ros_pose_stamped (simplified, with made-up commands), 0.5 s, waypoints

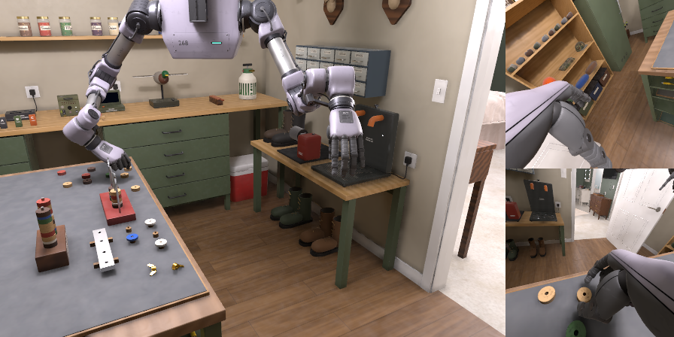R 135 -339 56, -42 3 -90, 16 99 -5, 22, tips 15 21 124, 23 72 125, 5 44 74, -11 40 66, -27 37 59. L 592 425 254, 0 0 -100, -100 0 0, 96, tips 15 12 123, 26 -105 124, 5 -106 125, -16 -106 122, -40 -102 103. Base. Camera 1496 253 584, -93 -4 -36, -5 100 0
right_pose: {position: {x: 0.1350, y: -0.3386, z: 0.0561}, orientation: {x: -0.085, y: -0.972, z: 0.004, w: 0.218}}
right_gripper: {position: 0.0218}
right_thumb: {thumb_x: 0.0154, thumb_y: 0.0210, thumb_z: 0.1240}
right_index: {index_x: 0.0227, index_y: 0.0719, index_z: 0.1255}
right_middle: {middle_x: 0.0050, middle_y: 0.0437, middle_z: 0.0737}
right_ring: {ring_x: -0.0113, ring_y: 0.0403, ring_z: 0.0658}
right_little: {little_x: -0.0270, little_y: 0.0375, little_z: 0.0593}
left_pose: {position: {x: 0.5921, y: 0.4246, z: 0.2536}, orientation: {x: 0.707, y: -0.707, z: 0.001, w: 0.000}}
left_gripper: {position: 0.0960}
left_thumb: {thumb_x: 0.0150, thumb_y: 0.0120, thumb_z: 0.1231}
left_index: {index_x: 0.0259, index_y: -0.1054, index_z: 0.1244}
left_middle: {middle_x: 0.0050, middle_y: -0.1062, middle_z: 0.1253}
left_ring: {ring_x: -0.0161, ring_y: -0.1063, ring_z: 0.1217}
left_little: {little_x: -0.0397, little_y: -0.1020, little_z: 0.1032}
base: {forward: 0.0000, left: 0.0000, turn_left: 0.000}

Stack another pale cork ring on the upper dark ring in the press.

right_pose: {position: {x: 0.1362, y: -0.3303, z: 0.0310}, orientation: {x: -0.085, y: -0.972, z: 0.004, w: 0.218}}
right_gripper: {position: 0.0214}
right_thumb: {thumb_x: 0.0154, thumb_y: 0.0224, thumb_z: 0.1240}
right_index: {index_x: 0.0224, index_y: 0.0711, index_z: 0.1254}
right_middle: {middle_x: 0.0050, middle_y: 0.0437, middle_z: 0.0738}
right_ring: {ring_x: -0.0114, ring_y: 0.0402, ring_z: 0.0659}
right_little: {little_x: -0.0273, little_y: 0.0373, little_z: 0.0588}
left_pose: {position: {x: 0.5921, y: 0.4245, z: 0.2537}, orientation: {x: 0.707, y: -0.707, z: 0.001, w: 0.000}}
base: {forward: 0.0001, left: 0.0002, turn_left: 0.000}
